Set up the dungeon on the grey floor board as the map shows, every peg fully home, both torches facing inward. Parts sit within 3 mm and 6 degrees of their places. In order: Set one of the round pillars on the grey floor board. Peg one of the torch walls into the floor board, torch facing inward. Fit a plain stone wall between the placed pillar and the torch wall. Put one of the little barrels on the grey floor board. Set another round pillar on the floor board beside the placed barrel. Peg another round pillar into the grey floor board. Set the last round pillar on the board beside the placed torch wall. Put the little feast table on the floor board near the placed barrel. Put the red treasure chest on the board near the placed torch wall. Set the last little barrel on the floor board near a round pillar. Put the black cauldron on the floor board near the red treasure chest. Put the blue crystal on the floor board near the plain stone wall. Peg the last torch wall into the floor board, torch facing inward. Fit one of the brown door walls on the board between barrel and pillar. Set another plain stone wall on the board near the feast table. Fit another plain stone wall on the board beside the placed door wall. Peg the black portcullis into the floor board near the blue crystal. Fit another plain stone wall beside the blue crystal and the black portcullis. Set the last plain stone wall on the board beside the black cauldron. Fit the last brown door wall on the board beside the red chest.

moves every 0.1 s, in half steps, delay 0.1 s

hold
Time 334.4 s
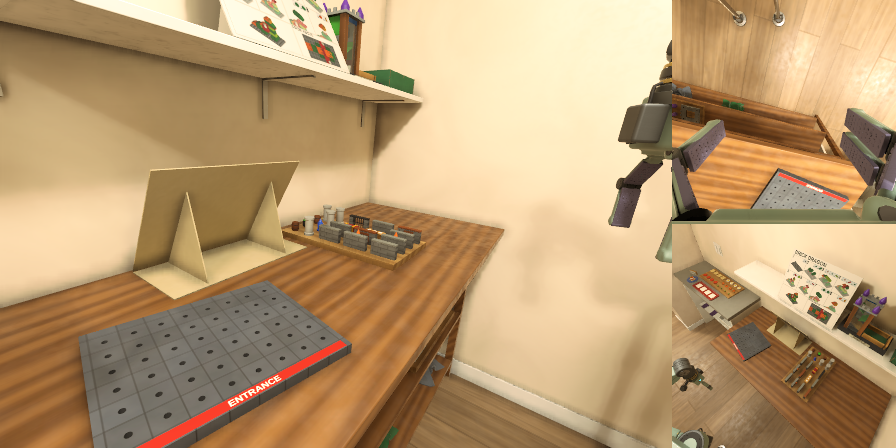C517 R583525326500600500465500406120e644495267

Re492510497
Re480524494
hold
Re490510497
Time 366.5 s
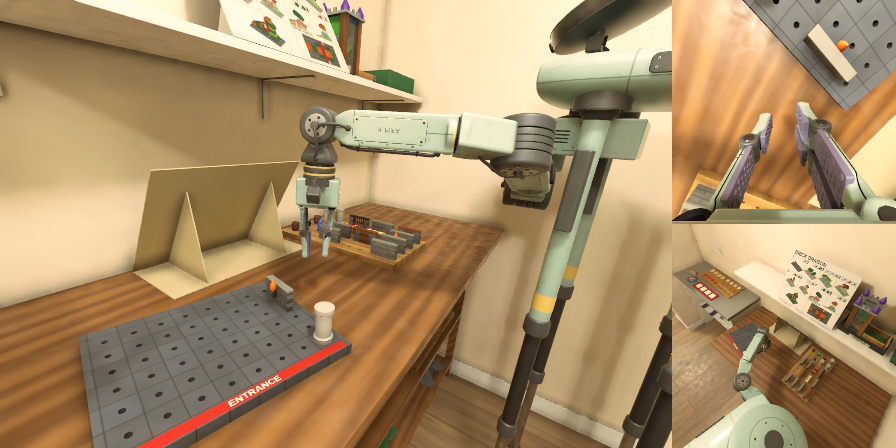C517 R493561406500600499401500512026e582504390

R523502536500538500500
R523500538500538500500
R523500536500538500500
R525500534500538498500
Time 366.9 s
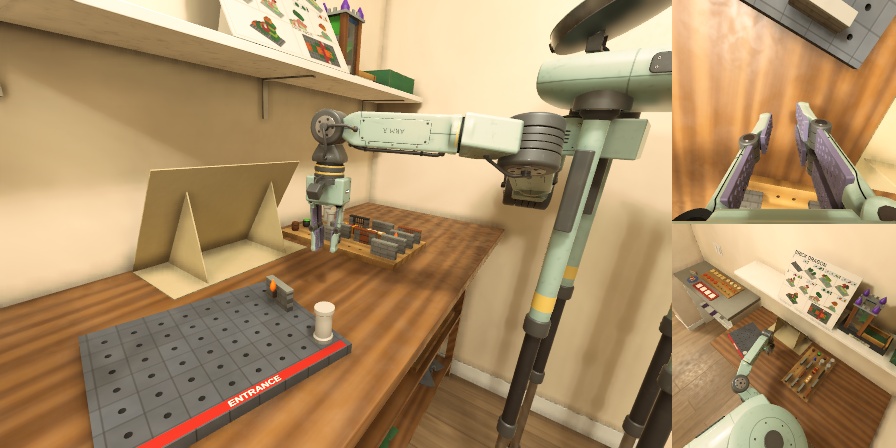C517 R498562414500600500409500541027e585503388

R525502536500538498500
R525502536500536500500
R525500534502538500500
R527500533502538498500e507510493
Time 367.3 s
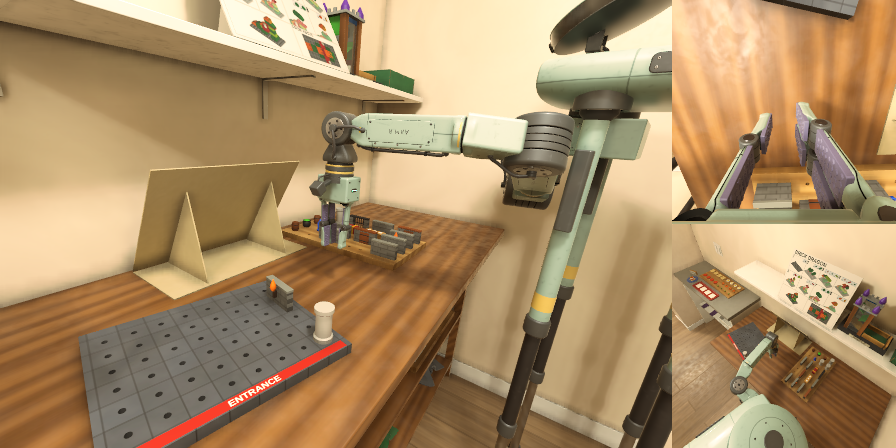C517 R503562422500600499424500565026e587503387

R527502535500536498500e507510493
R527502535500538500500
R529500535500538500500
R529500533500536500500
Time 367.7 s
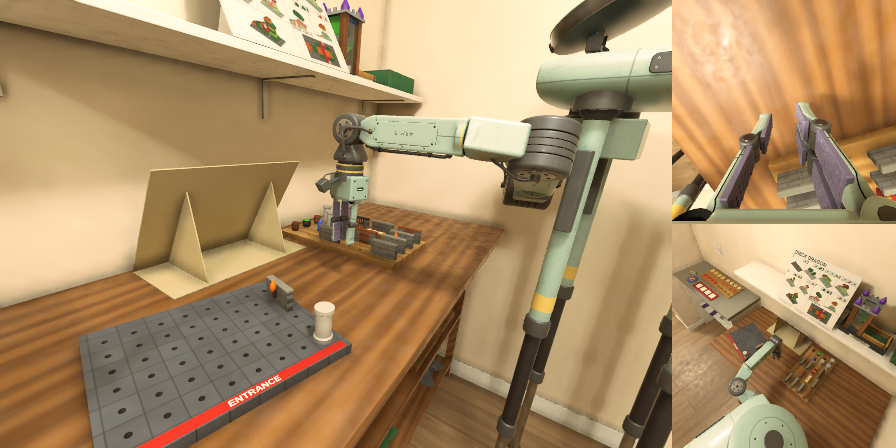C517 R510562429500600500446500584026e589505385

R529500531500538500500
R529502531500538498500
R529502531500536498500
R529500531502536500500
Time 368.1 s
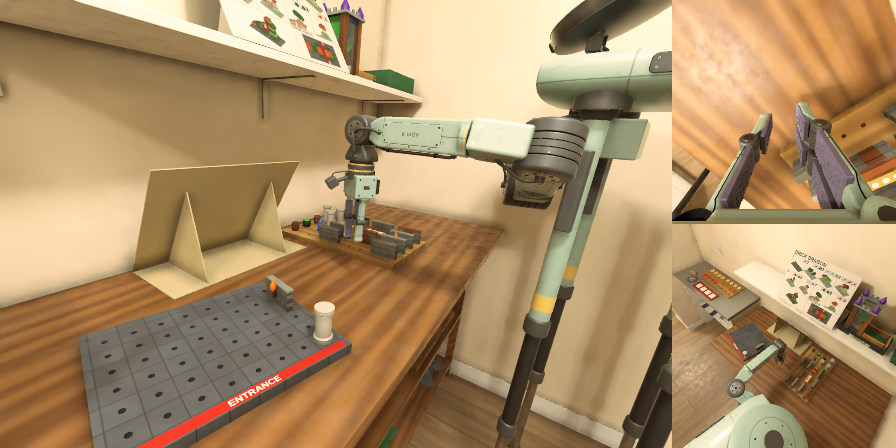C517 R516562436500600499473500596026e590505384

R531500531502538500500
R531500531500538498500
R531502531500538498500
R531502529500538500500
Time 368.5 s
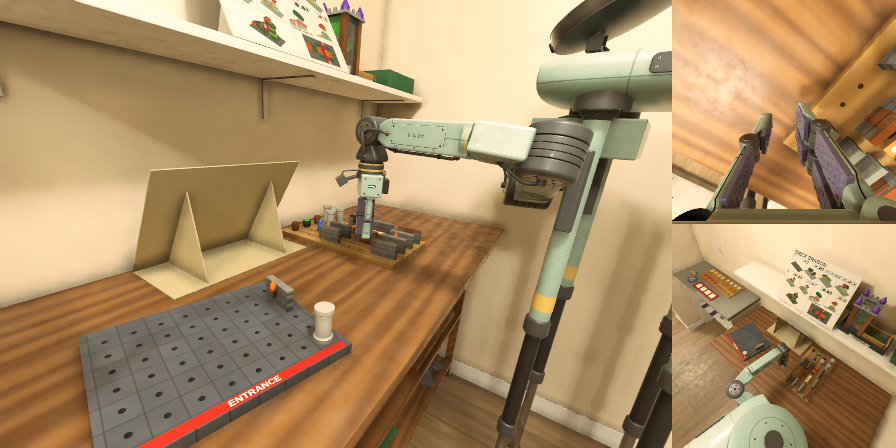C517 R523562443500600500501500600026e591506383

R532502527500538500500
R531502529500538498500
R531504529500536498500
R531504529500536500500
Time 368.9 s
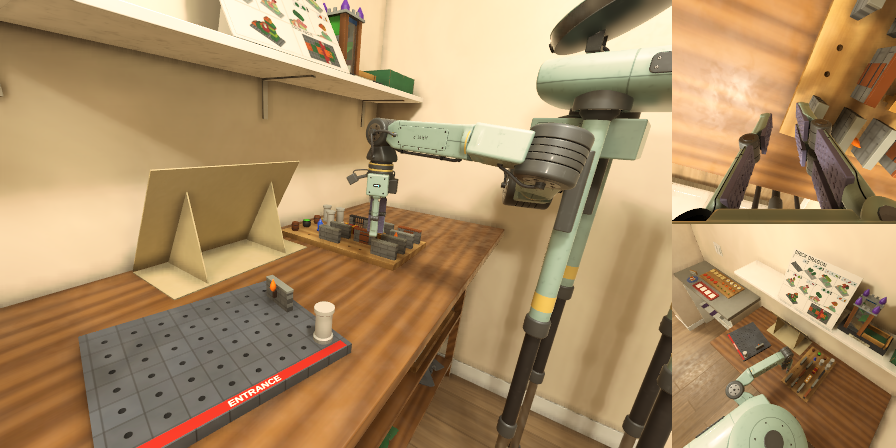C517 R530563450500600500531500595026e591508383

R530504527500534500500
R526506522500530500500
R519508516500522500500
R513508511502512498500
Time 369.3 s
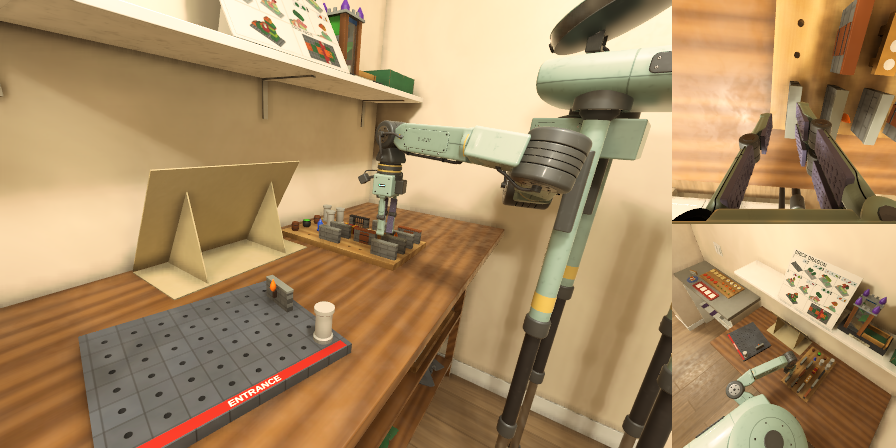C517 R537564455499600499554501584027e590509383

R507508507502506498500
R502504502
hold
R500500500
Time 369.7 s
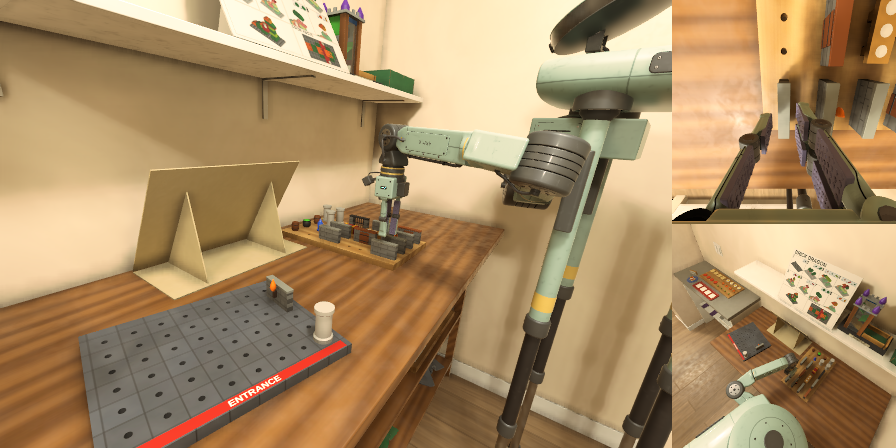C517 R539565457500600500559500581026e590510382

hold
R500508500
R500522500
R500536500
R500544500
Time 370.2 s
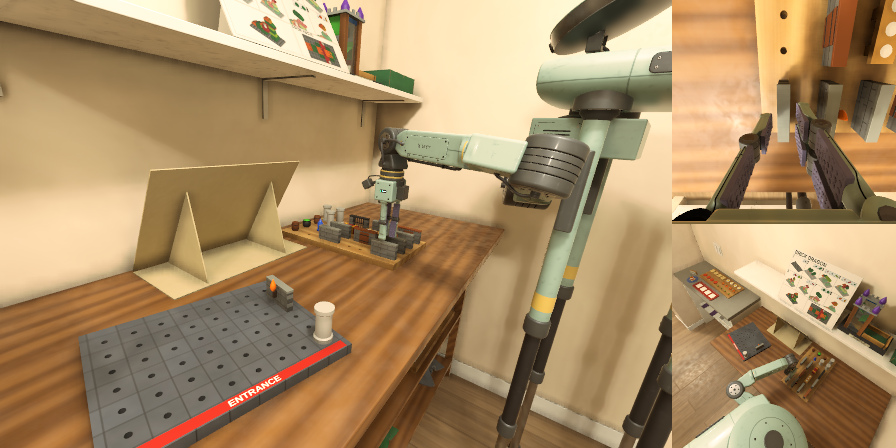C517 R539568457500600500559500581027e590511382

R500538500
R500522500
R500510500
hold
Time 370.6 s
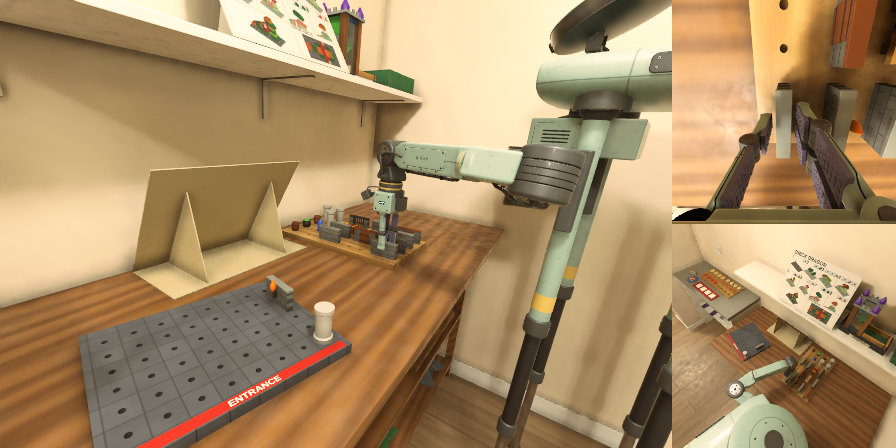C517 R539575457500600500559500581026e589515382

hold
R500500500500500500474
hold
hold
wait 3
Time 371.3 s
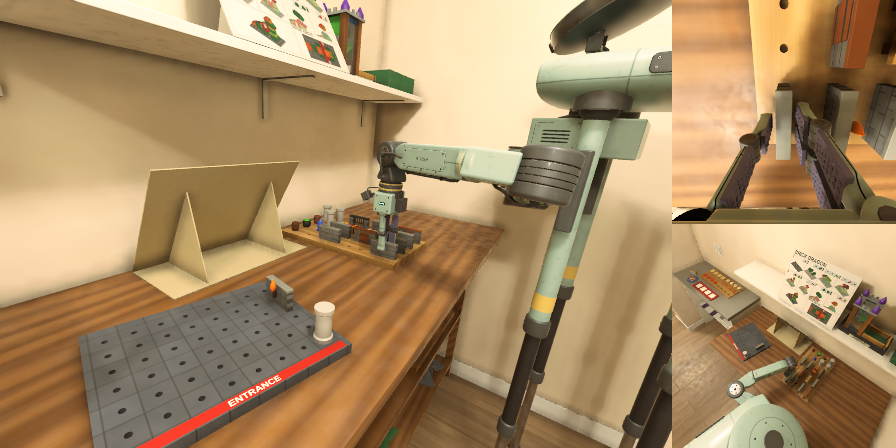C517 R539576457500600500559500581024e589515382

hold
hold
hold
hold
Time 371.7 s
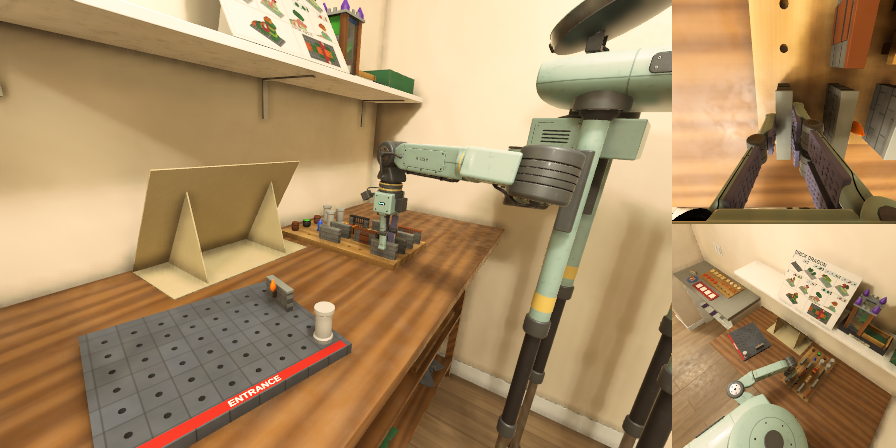C517 R539576457500600500559500581015e589515382

hold
hold
R500486500
R500468500
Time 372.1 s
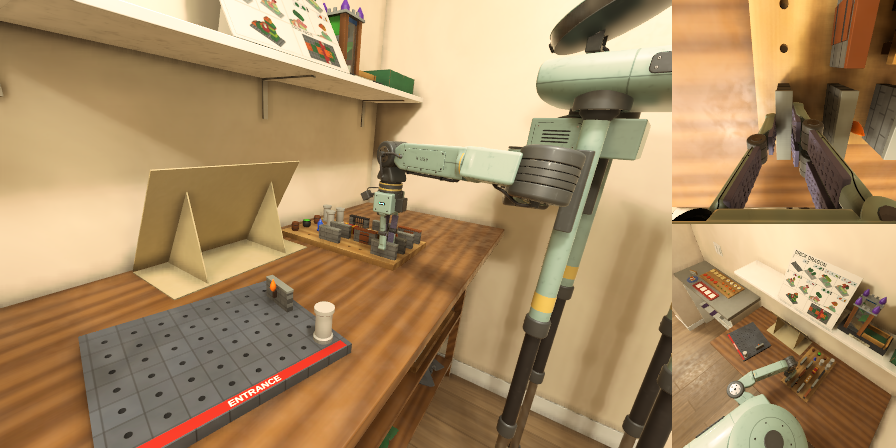C517 R539576457500600500559500581014e589515382

R496446498500502500500
R488428497500504500500
R475414488500504500500
R462410472498506500500e495472512
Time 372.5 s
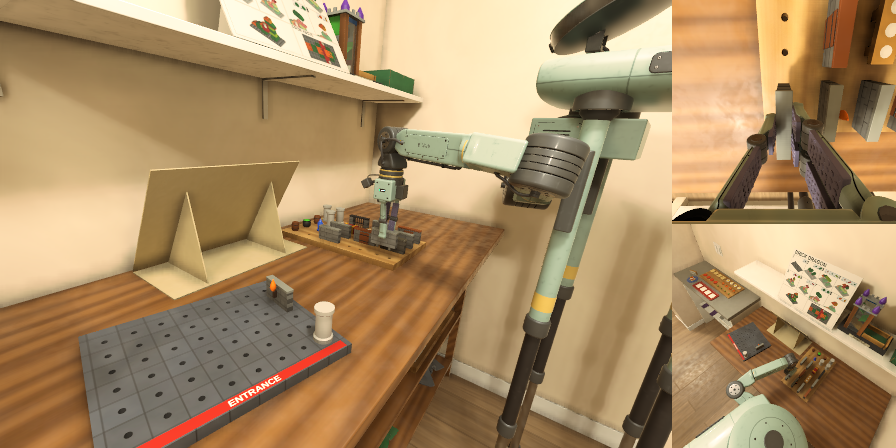C517 R537565456500600500560500580014e590510383

R450428453498506500500
R440444436500506500500
R439470422500506500500
R438486412498506500500
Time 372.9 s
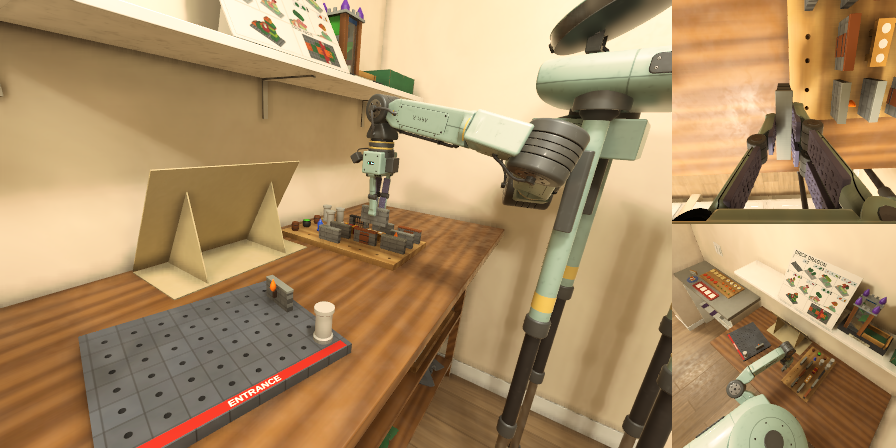C517 R527548447500600501563499577014e589506384

R440498406498506500500e510492497
R445504405500506502500e512482499
R451506403498506502500e506494499
R451508399498506502500e498508498
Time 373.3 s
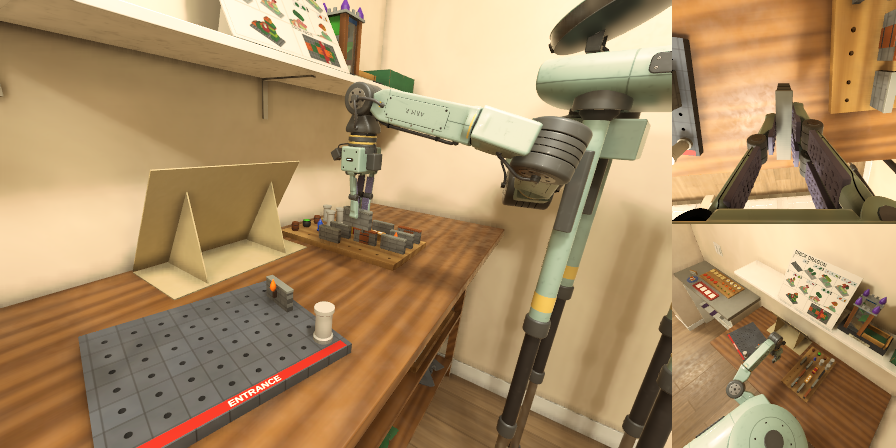C517 R514546428501600501567499574014e591505384

R451512399498506502500
R453516401498506502500
R455516399498506502500
R457518402498506502500
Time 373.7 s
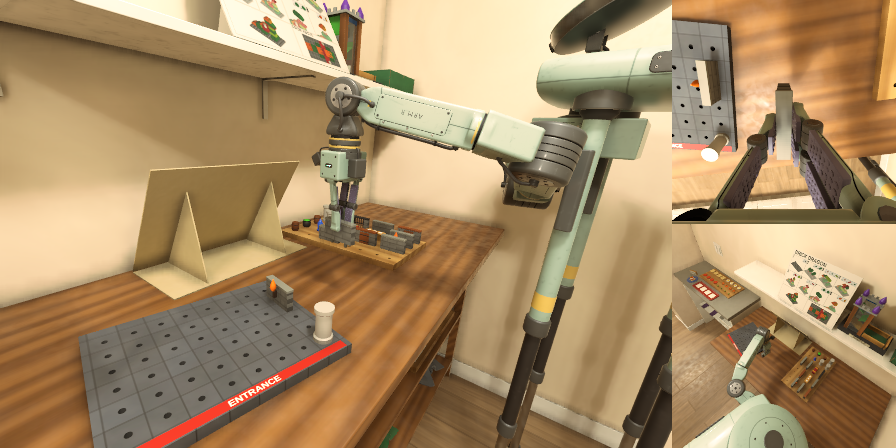C517 R503548406501600501570499571014e589507384

R457520400498506502500
R457522402498506500500
R464522416498506502500
R470522433
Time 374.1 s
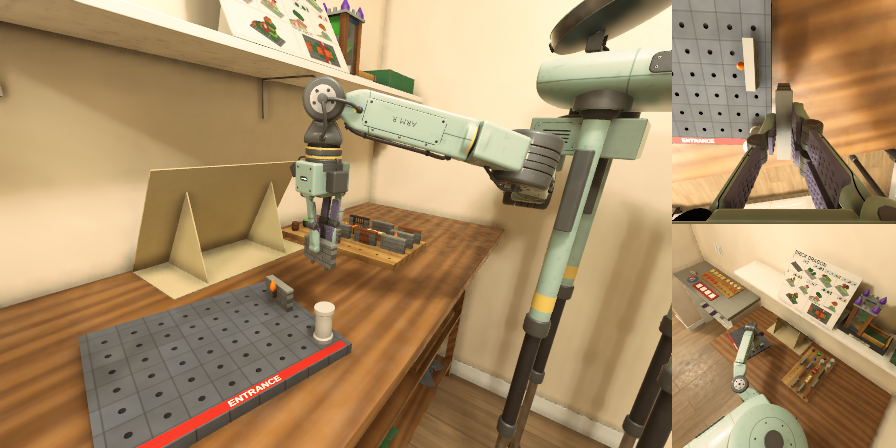C517 R494552384501600501574499568014e582510388

R480520454498502502500
R488518473
R493512487
hold
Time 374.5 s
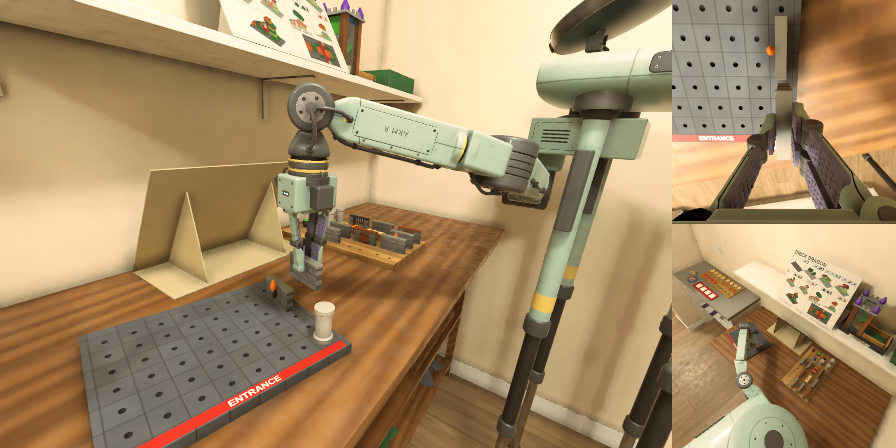C517 R489556374500600501575499566014e576513392

hold
hold
R500514500
R500532500
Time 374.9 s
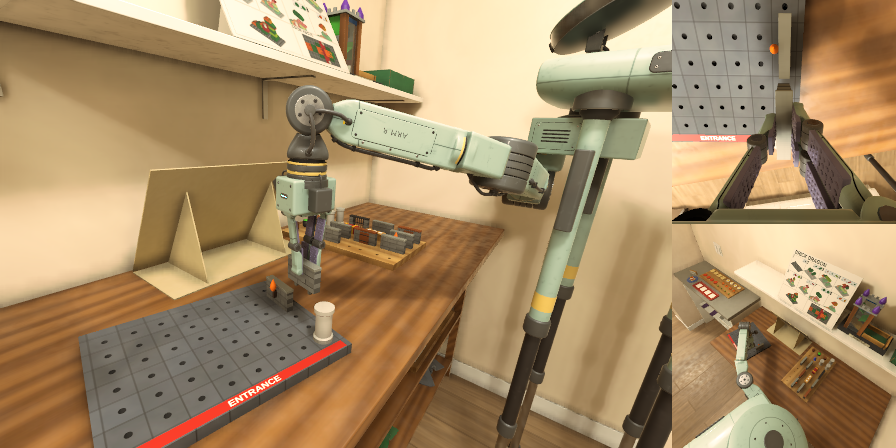C517 R489557373500600500575500566014e576513392

R500552500
R500562500
R500554500
R500544500
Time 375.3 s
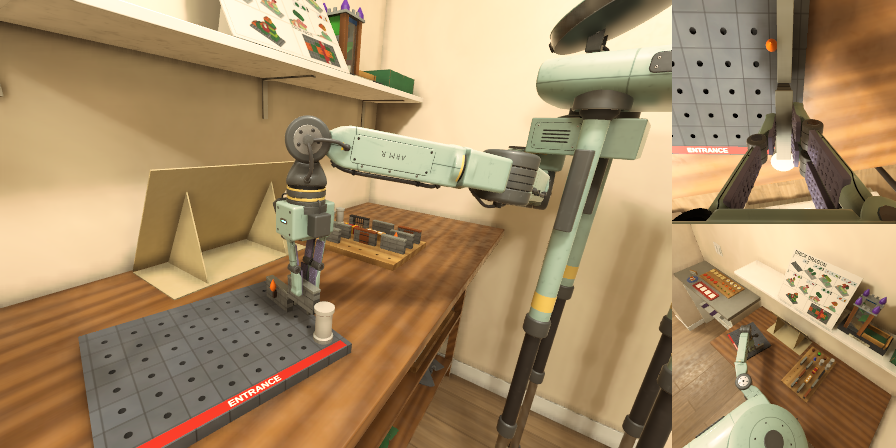C517 R489568373500600500575500566014e577518390

R500530500
R500522500
R500516500
R500514500
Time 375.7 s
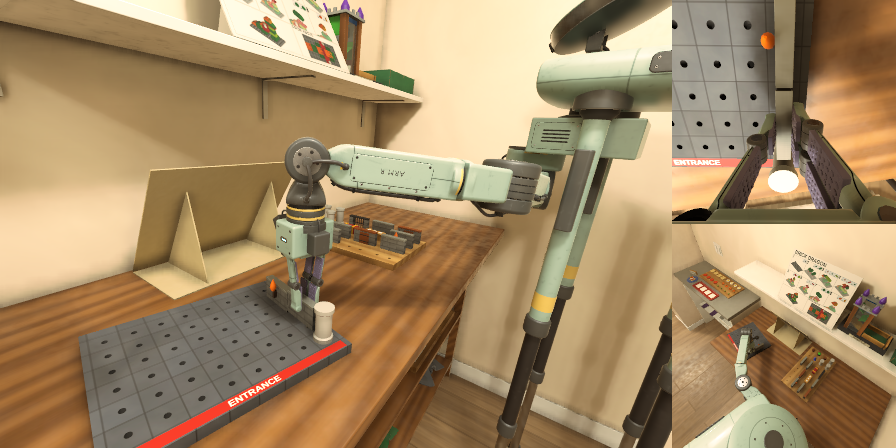C517 R489575373500600500575500566014e578521388

hold
hold
R500506500500500500510
R500506500500500500509
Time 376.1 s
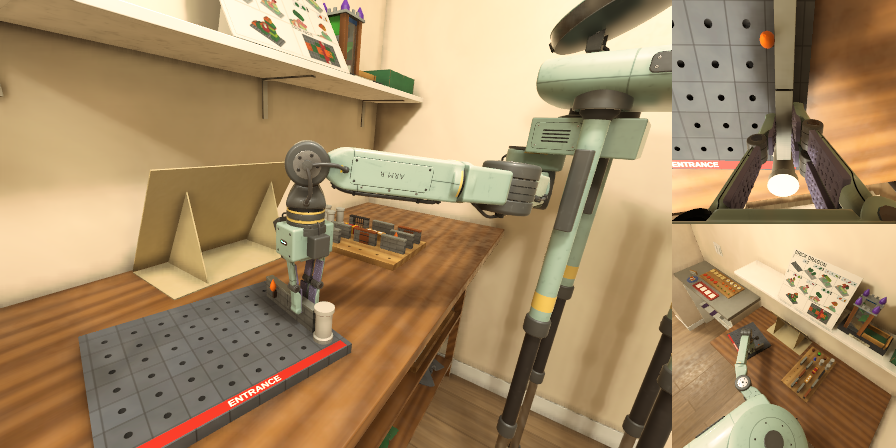C517 R489576373500600500575500566014e578522388

hold
hold
hold
hold
R500492500
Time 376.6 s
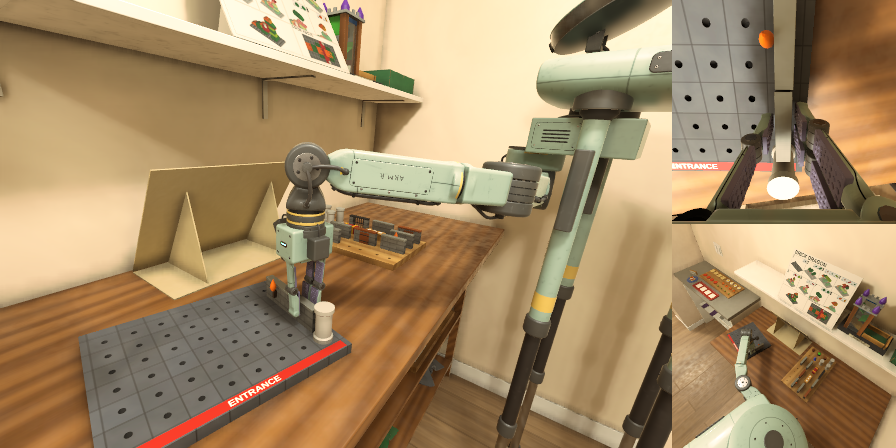C517 R489576373500600500575500566024e578522388

R500478500
R499462508500502500500
R498446522500504500500
R498444548500504500500
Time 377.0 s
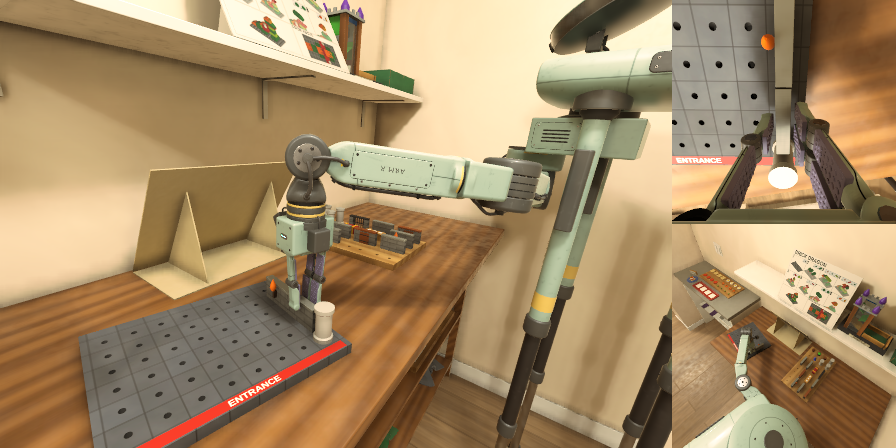C517 R489572374500600500575500566024e578520389

R501458578500504500500
R507476597500506498514
R513490602500506498500
R519498602500506500500
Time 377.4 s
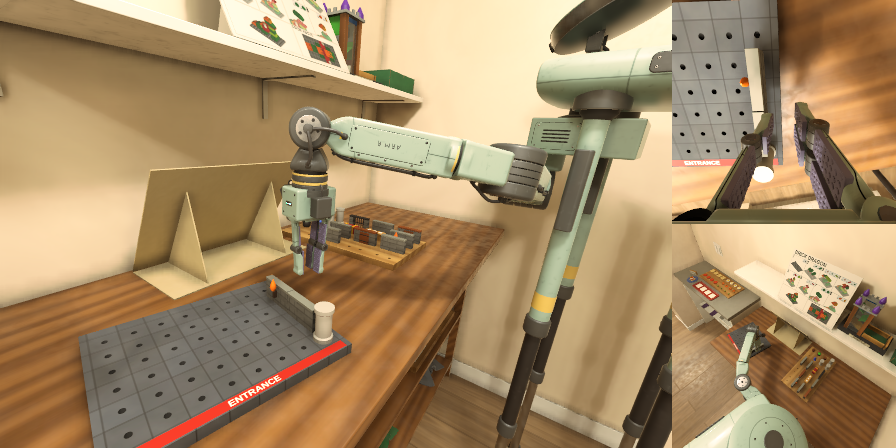C517 R489563389500600500578500563024e579515389

R524500607502506500500
R529500603502506500500
R533500603502506498500
R533500599502506498500
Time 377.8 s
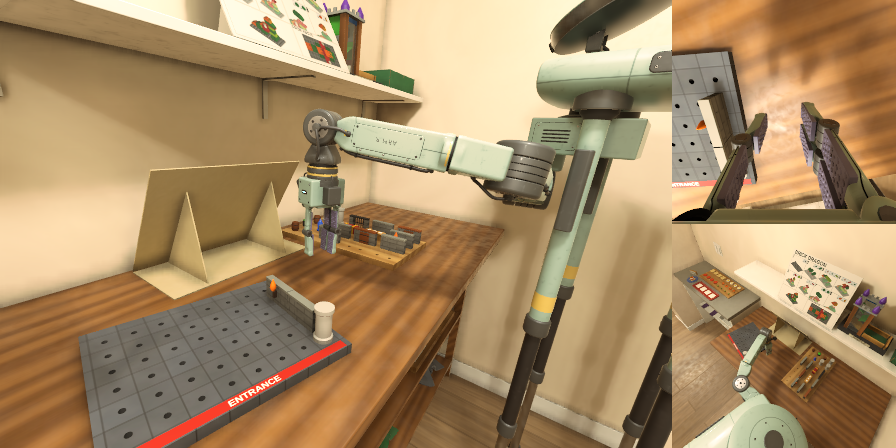C517 R495562412499600499581501559037e581514387

R535502602502506498500
R535502602502506500500
R533500601500506500500
R529500603500506498500
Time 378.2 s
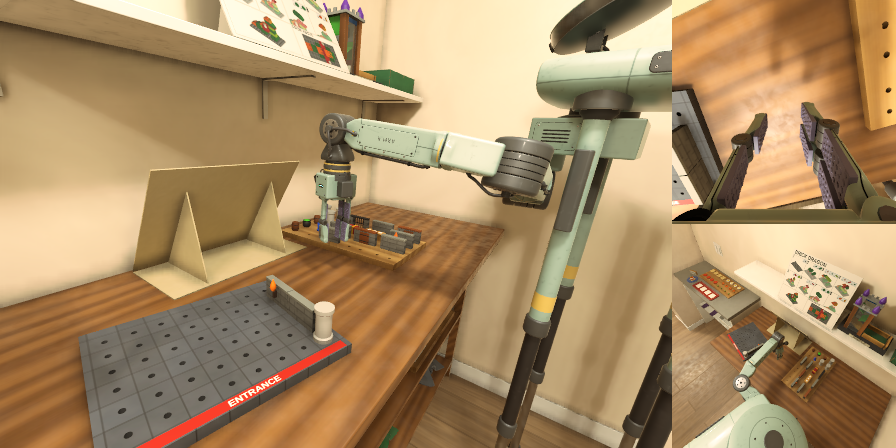C517 R502562434499600500583501556037e580513389

R523500603502506498500
R515500604502506500500
R507500603502506500500
R492500606502506500500
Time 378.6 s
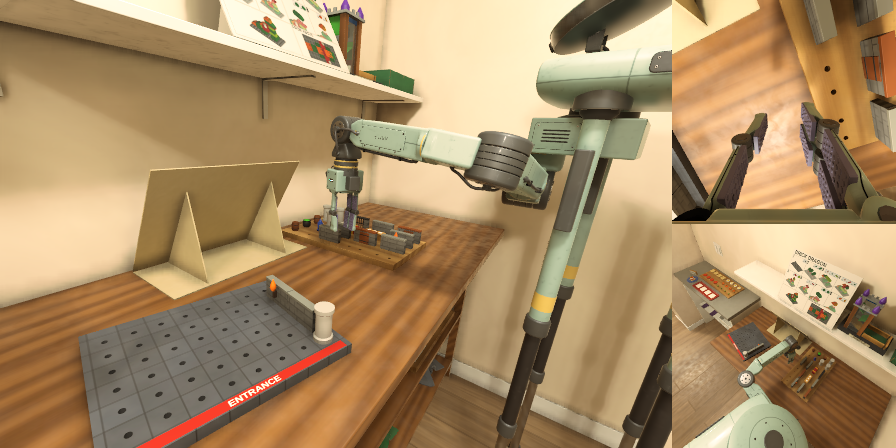C517 R508562457500600500585501552037e573511395

R475500602500506500500
R457500596500506500500
R444500587502506500500
R432500582502506500500
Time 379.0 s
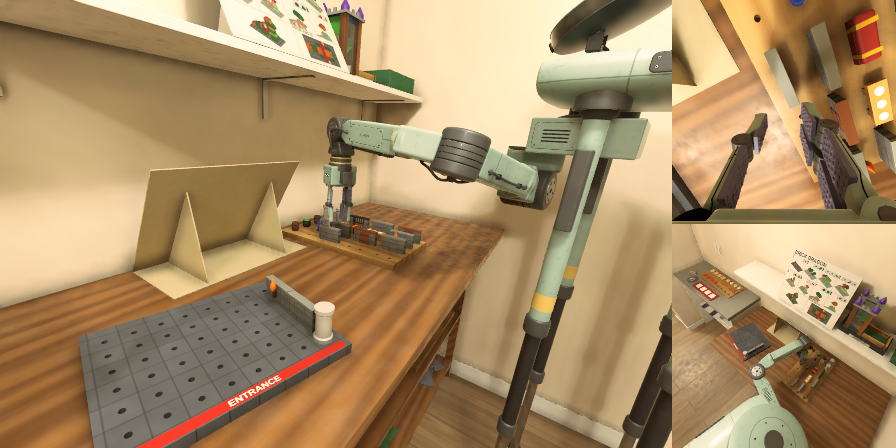C517 R503562479500600499588500548038e560510410

R423502573500506500500
R418504565500506502500
R412506558500506502500
R417508549500504502500
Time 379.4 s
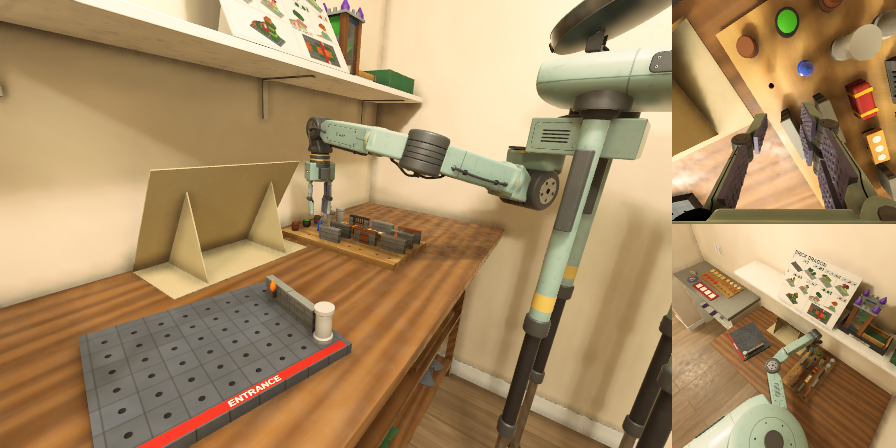C517 R487562496501600500590499544038e549511432

R428508542500504502500
R445508527500504504500
R462510517
R479510506
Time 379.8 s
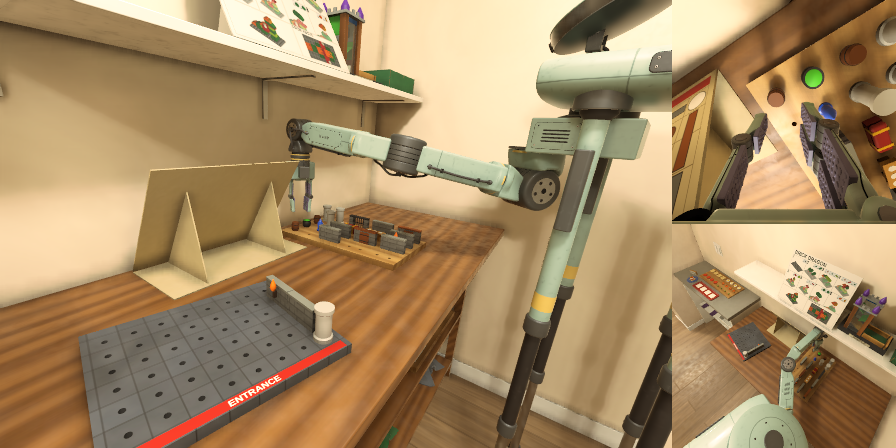C517 R472564506501600500591499541038e544514454

hold
hold
hold
R498500500
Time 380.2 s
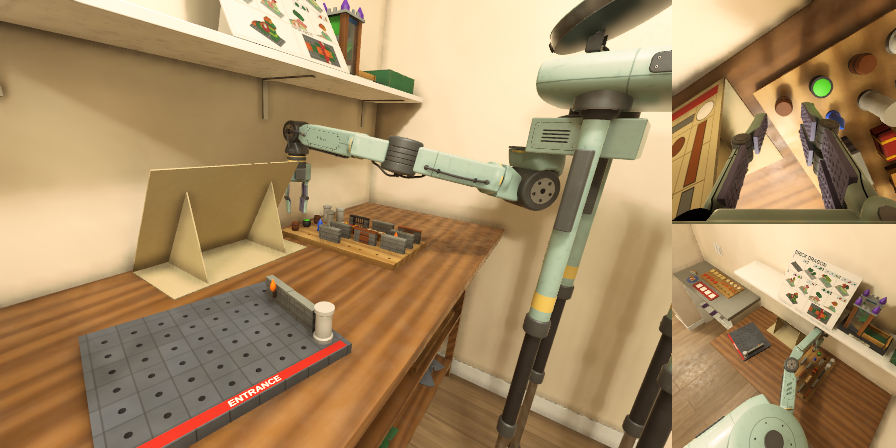C517 R470565507500600500591500541038e544515457

hold
hold
R500514500
R500530500
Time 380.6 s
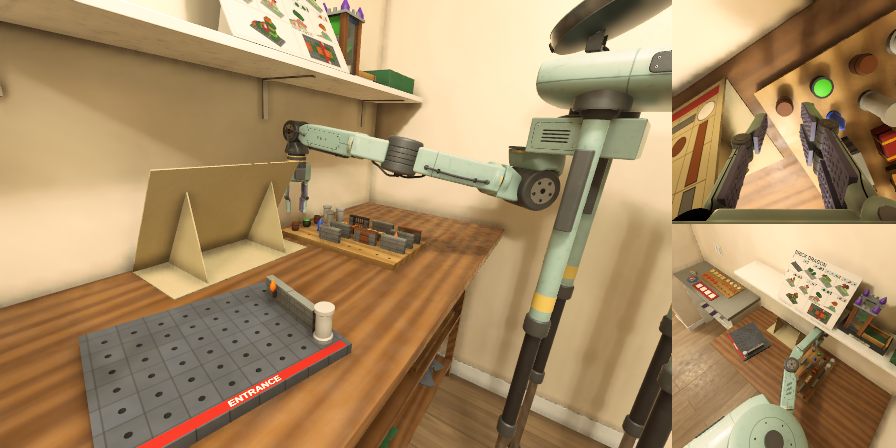C517 R469565507500600500591500541038e544515457

R498546500
R498552500
R500548500
R500538498
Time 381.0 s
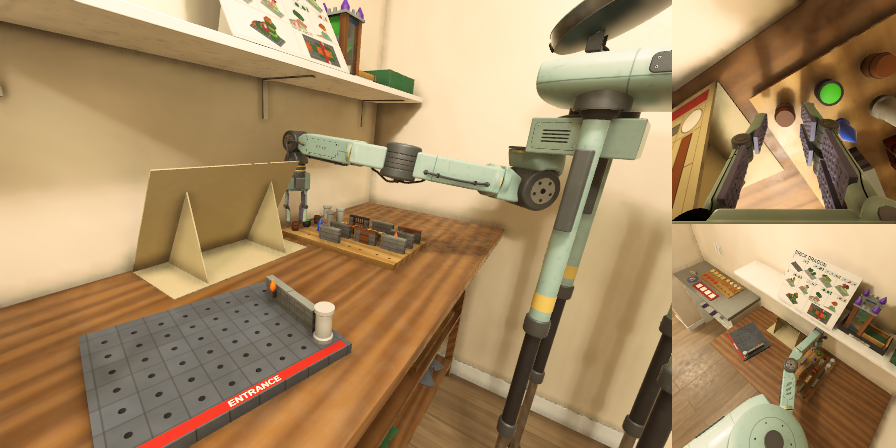C517 R469574507500600500591500541037e543519456

R500524500
R500514500
hold
hold
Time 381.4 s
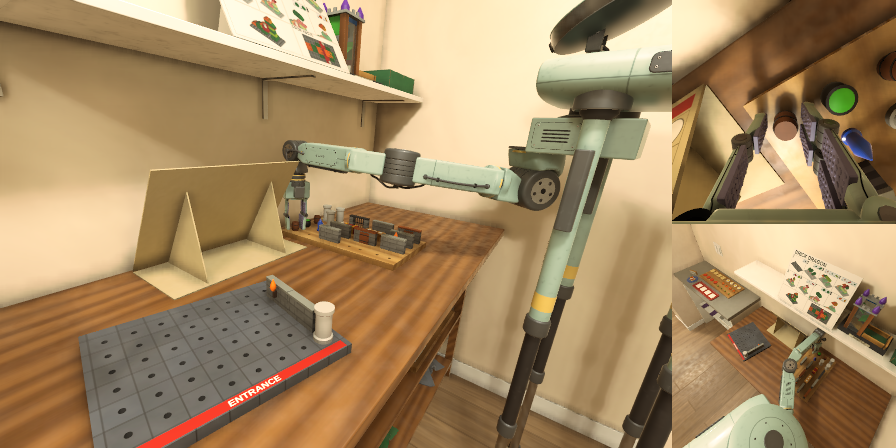C517 R469580507500600500591500541038e543522455

R500500500502500500463
hold
hold
hold
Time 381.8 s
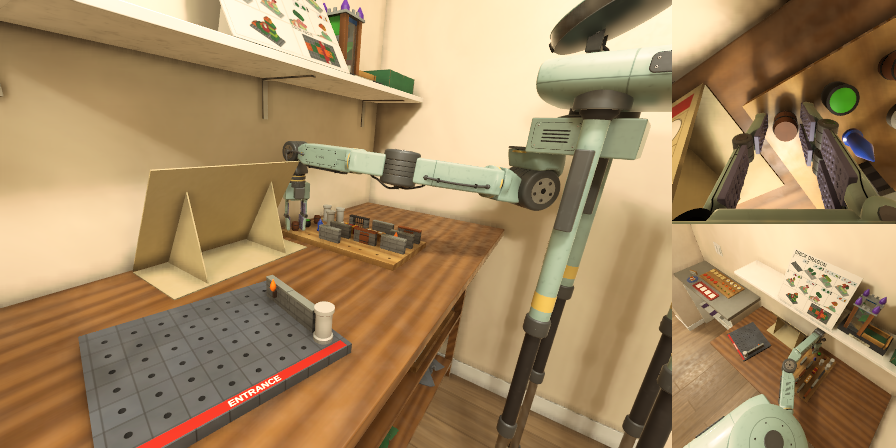C517 R469581507500600500591500541034e543523454

hold
R500500500
hold
hold
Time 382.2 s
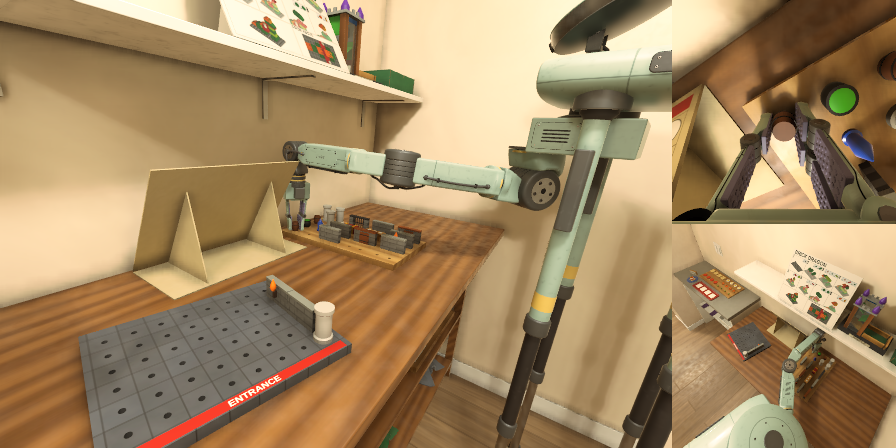C517 R469581507500600500591500541024e543523454

hold
hold
R500486500
R502468500
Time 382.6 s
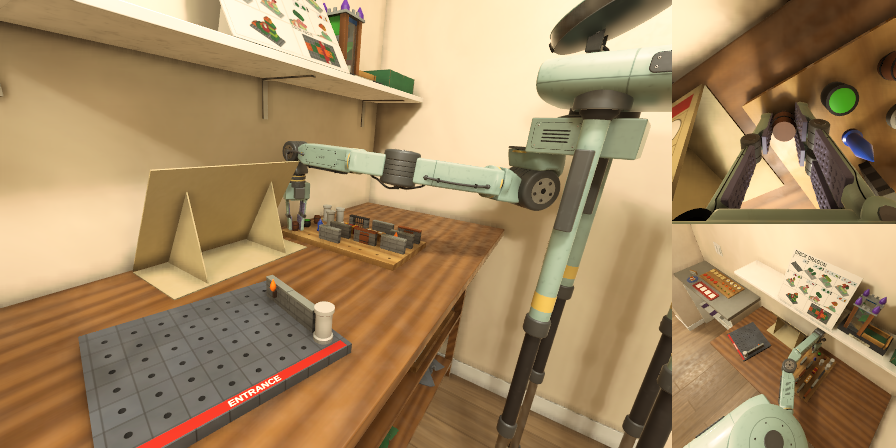C517 R469581507500600500591500541024e543523454

R508446499
R518432496498502500500
R543428488
R568434478500502498500
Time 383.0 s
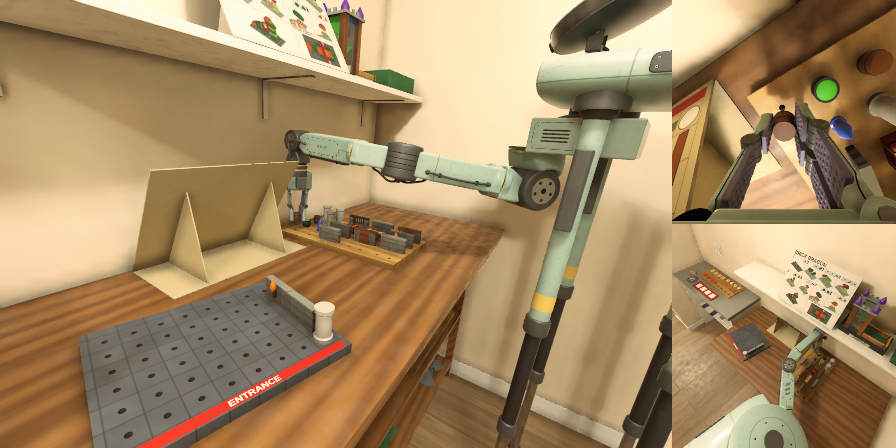C517 R471570507499600500592501540024e544517453

R584450464
R587468450e531484398
R578484433500502498500
R566494418
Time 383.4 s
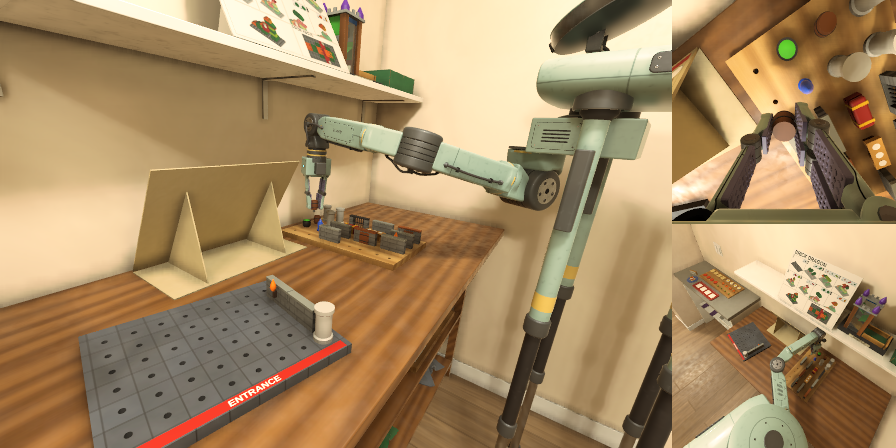C517 R488559499499600500592501539024e549510433

R545498406500502496500
R522500398
R500502396500502498500
R485502396
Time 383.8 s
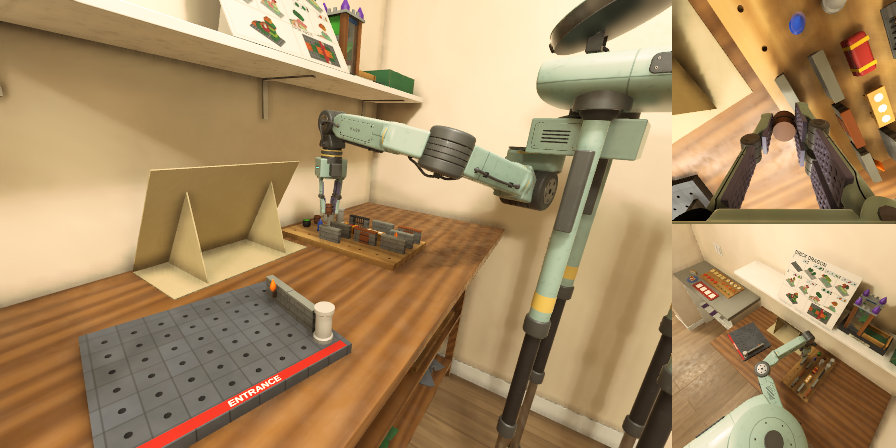C517 R498558479499600500593500538024e559509413

R474502395
R467502401498502500500
R468502415
R474502433
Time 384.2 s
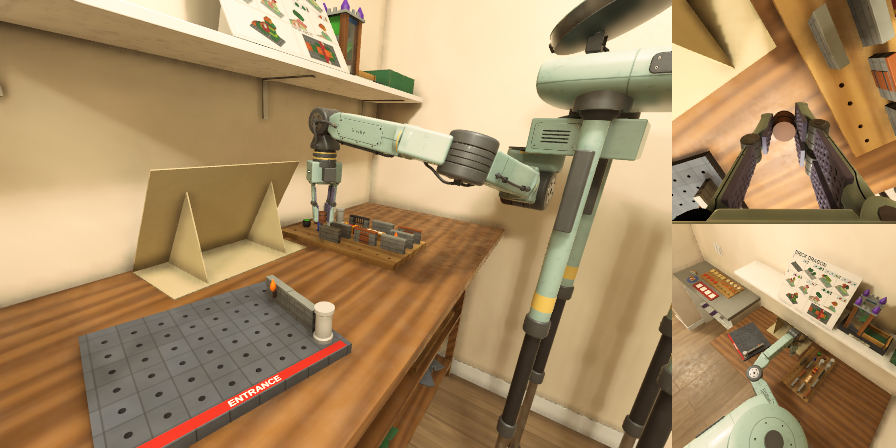C517 R492558456500600500593500536024e565511404

R481504450
R487504471500502500500
R493502485
hold
